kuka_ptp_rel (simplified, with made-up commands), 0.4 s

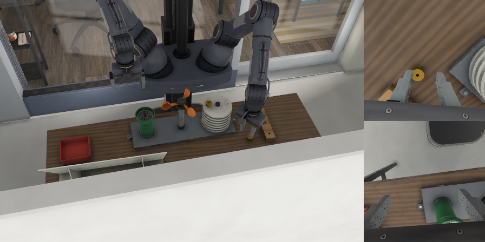R joints -44 -9 -42 120 -28 70 13, 310 -282 172, 0 0 -100, 0 100 0, 110. L joints -7 41 -3 86 -22 57 -33, 532 185 59, 1 0 -100, -77 -64 0, 38. Torso joints 484. Base. Camera 1418 -252 1262, -63 11 -77, 16 99 1

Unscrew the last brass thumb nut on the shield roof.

L: PTP_REL {A1 2.94, A2 -0.76, A3 11.84, A4 -1.03, A5 -6.68, A6 6.13, A7 -40.04}
